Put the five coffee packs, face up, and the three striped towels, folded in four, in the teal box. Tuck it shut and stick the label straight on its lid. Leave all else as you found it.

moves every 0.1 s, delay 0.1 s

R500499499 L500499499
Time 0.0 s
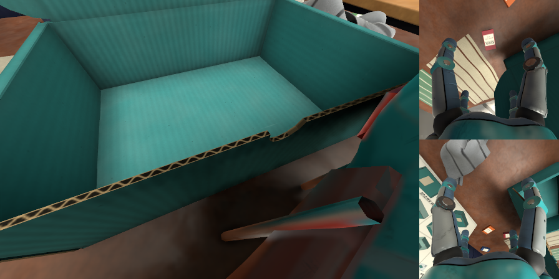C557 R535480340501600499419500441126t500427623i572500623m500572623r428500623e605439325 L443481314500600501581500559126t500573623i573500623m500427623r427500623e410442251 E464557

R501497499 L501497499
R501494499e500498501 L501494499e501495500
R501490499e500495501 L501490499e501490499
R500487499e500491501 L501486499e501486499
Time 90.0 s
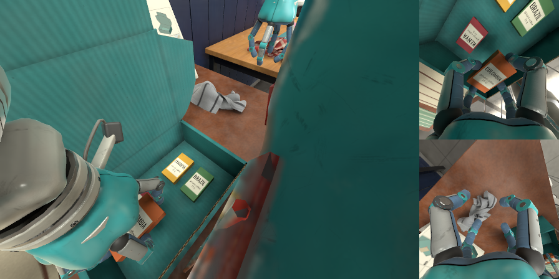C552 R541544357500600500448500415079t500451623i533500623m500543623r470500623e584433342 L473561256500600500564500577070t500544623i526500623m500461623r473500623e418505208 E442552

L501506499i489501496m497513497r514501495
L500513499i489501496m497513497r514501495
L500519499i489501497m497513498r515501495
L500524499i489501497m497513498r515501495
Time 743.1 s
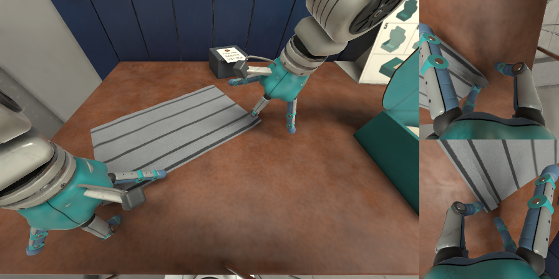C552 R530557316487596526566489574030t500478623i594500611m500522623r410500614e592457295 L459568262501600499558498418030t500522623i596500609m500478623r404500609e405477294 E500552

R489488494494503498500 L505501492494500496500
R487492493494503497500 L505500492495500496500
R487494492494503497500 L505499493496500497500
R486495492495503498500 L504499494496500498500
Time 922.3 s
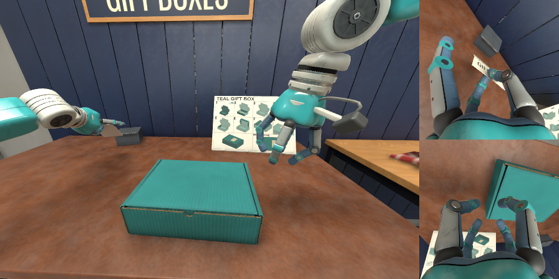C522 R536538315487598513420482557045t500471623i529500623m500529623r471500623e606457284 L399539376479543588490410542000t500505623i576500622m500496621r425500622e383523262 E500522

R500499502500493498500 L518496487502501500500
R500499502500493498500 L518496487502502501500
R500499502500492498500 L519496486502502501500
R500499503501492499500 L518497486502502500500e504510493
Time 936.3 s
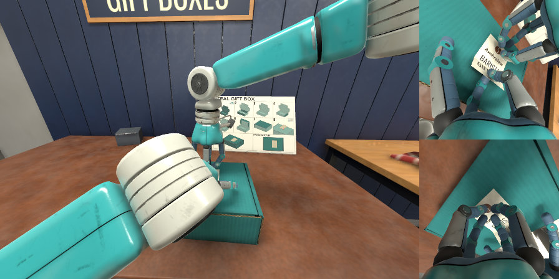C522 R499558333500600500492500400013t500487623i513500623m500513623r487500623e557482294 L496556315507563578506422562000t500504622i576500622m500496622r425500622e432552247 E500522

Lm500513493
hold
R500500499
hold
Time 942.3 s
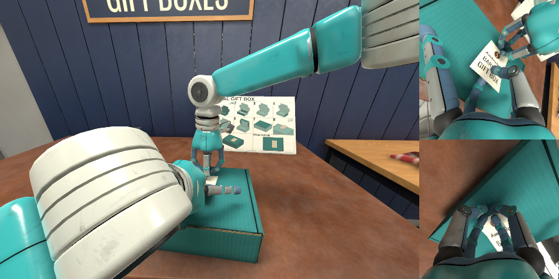C522 R499562333500600500492500400013t500487623i513500623m500513623r487500623e556485294 L489552308509562578507422562012t500513623i594500610m500487623r406500611e423553244 E500522

L480492503500503500500
L480492504500503500500e481498497
L480492504501503500500m500499501e481498496
L480492504500503500500
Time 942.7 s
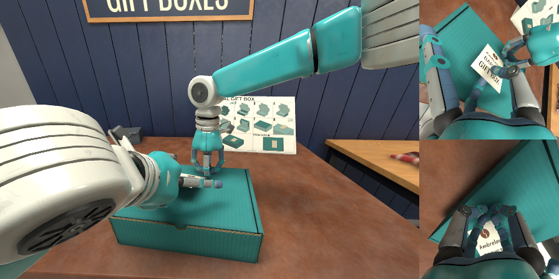C522 R499562333500600500492500400013t500487623i513500623m500513623r487500623e556485294 L480549310513562578510421561011t500513623i594500610m500488622r406500611e414552243 E500522

Rm500501500 L480493506500503500500m500499501
L480493507500503500500m500499501
L480493507500504500500
L481493507499504500500
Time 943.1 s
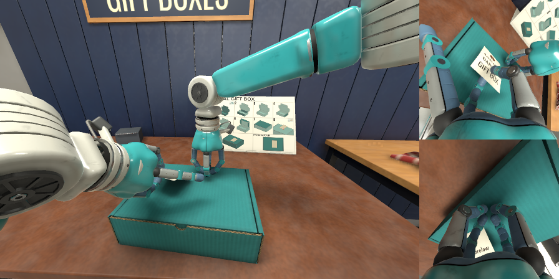C522 R499562333500600500492500400013t500487623i513500623m500513623r487500623e556485294 L471546313517562577513421560012t500512623i594500610m500487623r406500611e405549244 E500522

Ri501500499 L481493508499504500500
L481493508499504500500e482492499
Ri501500500m500501501 L481493508499504500500e482492498
L481494508499504500500e481491499
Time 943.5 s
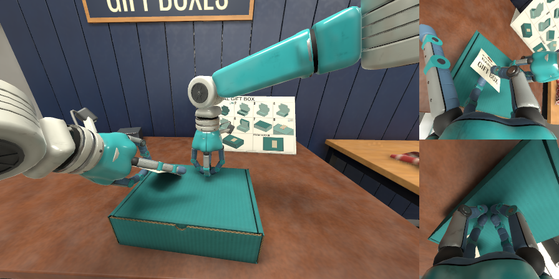C522 R499562333500600500492500400013t500487623i513500622m500513623r487500623e556485294 L463544317522563574517423561013t500512623i594500610m500486623r406500611e396545244 E500522

Ri500500501 L480495509500504500500
L480496509500504500500
L480496509499504501500
L481496509499503501500
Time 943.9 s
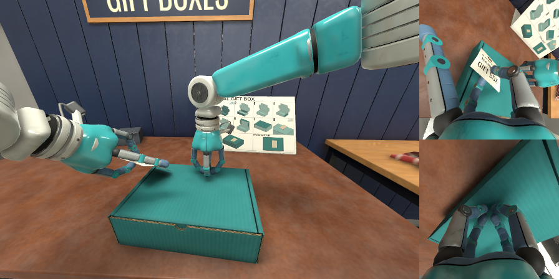C522 R499562333500600500492500400013t500487623i514500623m500513623r487500623e556485294 L454542321526564572521423560013t500512623i594500610m500486623r406500611e387540244 E500522

Rm500502501 L481497509499503500500
L480497508499504500500
L480497508499504500500
L481497509499503500500m500500499e479479500
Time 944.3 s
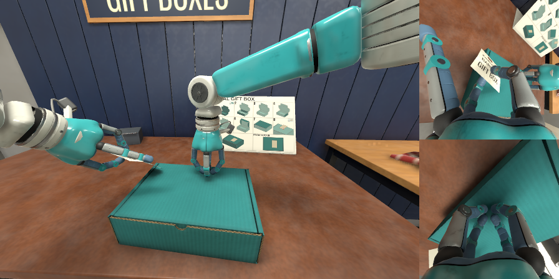C522 R499562333500600500492500400013t500487623i513500623m500513623r487500623e556485294 L446541325529565570525424560013t500512623i594500610m500486623r406500611e379534243 E500522

L480497509499503501500e478477500
L481497509500503501500e480477500
L483498508500503500500m500499500e482478500
Ri499500500 L486498506499502500500e487483499
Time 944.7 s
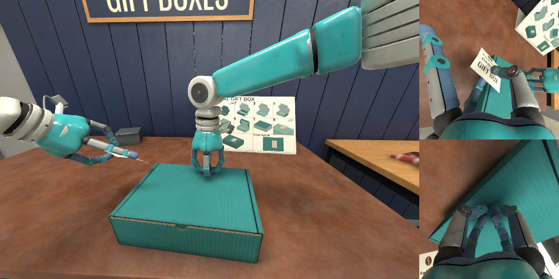C522 R499562333500600500492500400013t500487623i513500623m500513623r487500623e556485294 L437540329532566568529425560013t500512623i594500610m500486622r406500611e370523243 E500522

L489498504499502500500
L493499503m500500501
L497499501
Ri501500500
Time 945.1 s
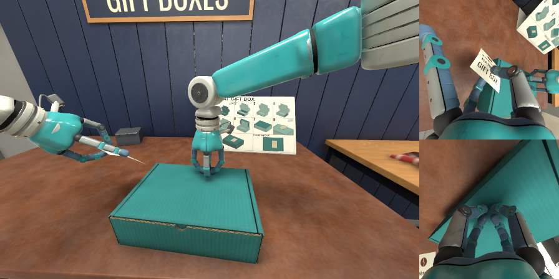C522 R499562333500600500492500400013t500487623i513500623m500513623r487500623e556485294 L433541331534567566530426560014t500512623i594500610m500486623r406500611e368520243 E500522

hold
hold
hold
R500500500
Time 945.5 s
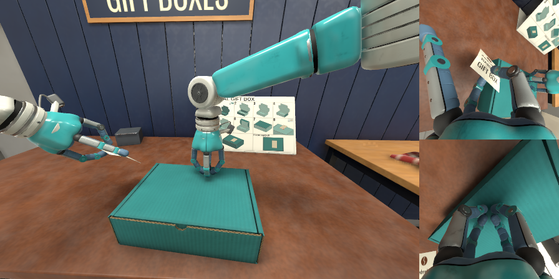C522 R499562333500600500492500400013t500487623i513500623m500513623r487500623e556485294 L433541331534567566530426560013t500512623i594500610m500486624r406500611e368520243 E500522

R500500501
R501501502 Lm500501499
R501501503
R501501504
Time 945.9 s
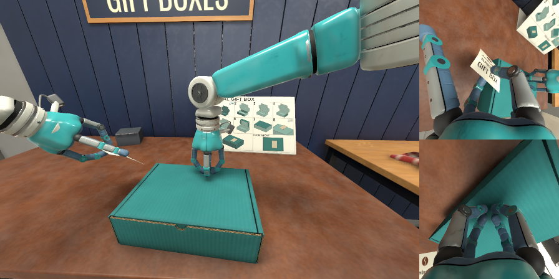C522 R499562334500600499492499400015t500487623i513500623m500515624r487500623e555485294 L433541331534567566530426560012t500512623i594500610m500487623r406500611e368520243 E500522

R501501505
R501501505m500499500
R501501505 Lm500499500
R502501505m500498499
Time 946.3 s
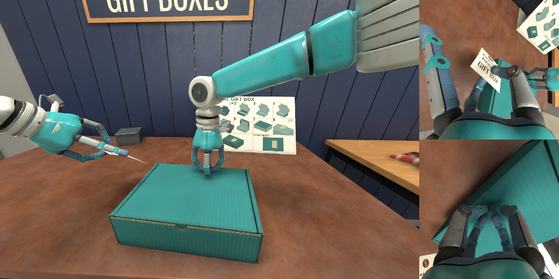C522 R499562336500600499492499400015t500487623i513500623m500515624r487500623e554486293 L433541331534567566530426560012t500512623i594500610m500487623r406500611e368520243 E500522

R502501506 Lm500499501
R501501505m500498499
R501500504
R501500504
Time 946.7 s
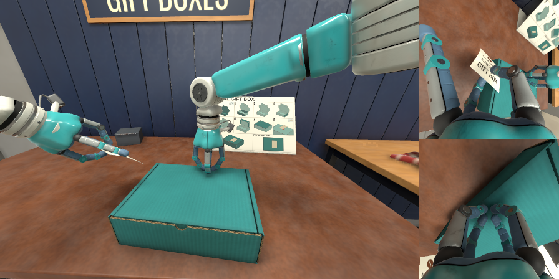C522 R500562338500600499492499400013t500487623i513500623m500514623r487500623e553486293 L433541331534567566530426560014t500512623i595500610m500486624r406500611e368520243 E500522

R501501505m500499500
R501501504 Lm500501500
R501501503m500499501
R501501503r500500501
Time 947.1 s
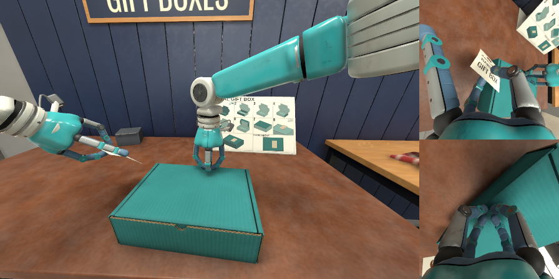C522 R500563339500600499492499400013t500487623i513500623m500513623r487500623e551487293 L433541331534567566530426560013t500512623i595500610m500486624r406500611e368520243 E500522

hold
Lm500500499
hold
hold
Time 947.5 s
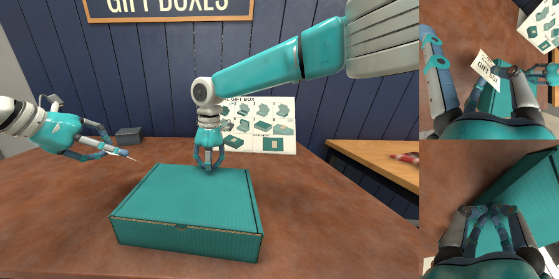C522 R500562340500600499492499400013t500487623i513500623m500513623r487500623e551487293 L433541331534567566530426560013t500512623i595500610m500487623r406500611e368520243 E500522

hold
hold
R501500501t500495500i505500500m500505500r494500499 L500497500
R501498501t500486500i513500500m500516500r484500499 L500494500500499500500
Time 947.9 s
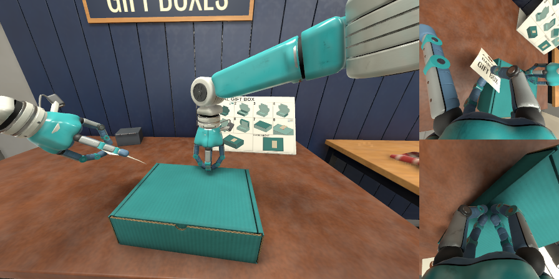C522 R500562340500600499492499400014t500486623i514500623m500513623r486500623e551487293 L433540331534567566530426560013t500512623i595500610m500486623r406500611e368520243 E500522

R501495500t500485500i515500500m500521499r482500499 L500490499
R501491498m500519499r488500500 L501488498501498500500
R502489498m500507500r495500501 L503486498501497500500m500500501
R503488498m500500501 L504486498501497500500
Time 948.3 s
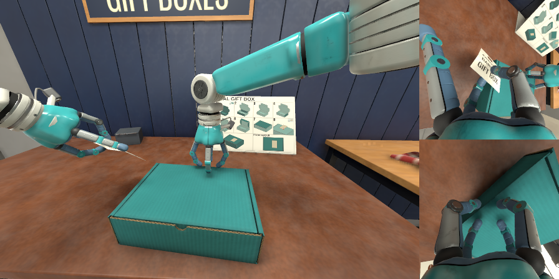C522 R501560340500600500492500400048t500471623i528500623m500532622r471500623e553485293 L434536331532567568528425560013t500512623i595500610m500486623r406500611e368519244 E500522

R505487498500501500500m500497501 L506490497501497499500
R507487496500502500500 L509494495501496499500
R509488496500504501500 L511496494502495500500
R510490496500505501500 L513496493502496500500
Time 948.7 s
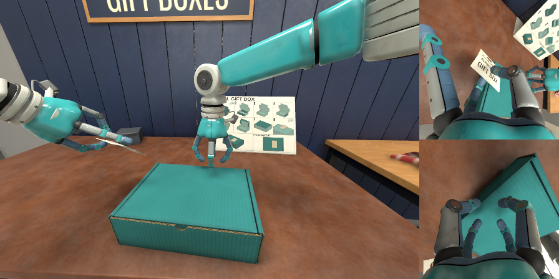C522 R504555339500600500488500401046t500471623i529500623m500530623r471500623e558482294 L437533329528565571524424560013t500512623i595500610m500486624r406500611e370521246 E500522

R510492497500505500500 L514497493501497500500
R509492497500505500500 L513498493500497500500m500500499e511511506
R509493497500506500500 L513498493500497500500
R510494497500506500500 L513498493501497500500
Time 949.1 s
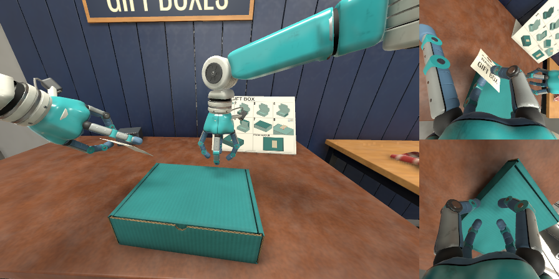C522 R508552338500600500480500402045t500471623i529500623m500530623r471500623e564479295 L443532327525564573521423561013t500512623i595500610m500486623r406500611e375525249 E500522

R510494497500506500500 L513498493501497500500
R509494497500506500500 L513498493501498499500
R509495496500506500500 L514498494501498500500
R509496497500506500500 L514499494500498500500
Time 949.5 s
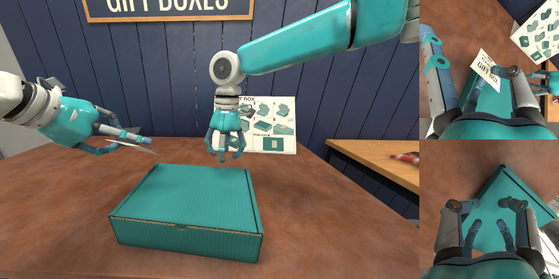C522 R512550337500600500471500404045t500471623i529500623m500530623r471500623e570477295 L449532324522563575518422560013t500512623i595500610m500486623r406500611e380528252 E500522

R509496497500506500500e508492500 L513499494500498500500
R509496497500506500500e508492500 L513498494501497500500m500500501
R509495497500506500500e511496499 L514498493
R510496497500506500500 L514499494501498500500
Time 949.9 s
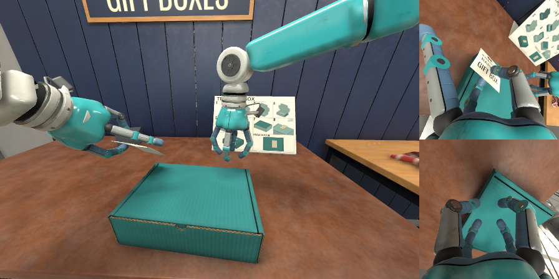C522 R516548336500600501462500407045t500471623i529500623m500530623r471500623e574474295 L454532322519562576516422560013t500512623i595500610m500486623r406500611e385531255 E500522

R509496497500506500500 L514499494501498500500
R508497497500506500500 L513499494500498500500
R508497497500506500500 L513498495500497500500
R509497497500506500500 L514498495501497500500e517508505
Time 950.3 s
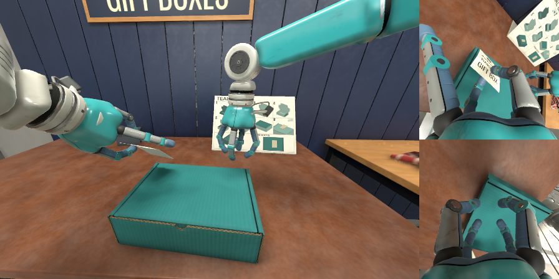C522 R520548335500600501454501411045t500471623i529500623m500530623r471500623e578473295 L460532320517562577514421560013t500512623i595500610m500486624r406500611e391533258 E500522

R508497497500506500500 L514499495501498499500m500500499
R507497496500505500500 L514500495501498499500
R507498496500505500500 L514499496501497500500
R507498497500506500500 L514499496501497500500
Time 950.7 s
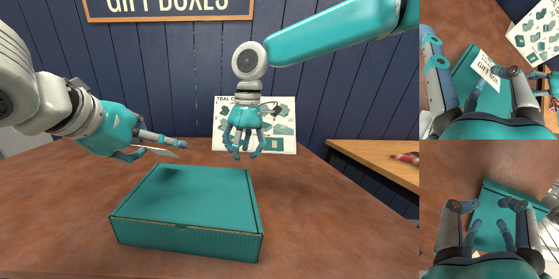C522 R523547334500600501446501416045t500471623i529500623m500530623r471500623e582472294 L467532318514560578511420559013t500512623i595500610m500486623r406500611e399536260 E500522

R507497497500506500500 L514500496501498500500
R507497496500505500500 L514500495500498500500
R507497496500505500500 L514500495500497500500
R507498497500505500500 L514500496501497500500
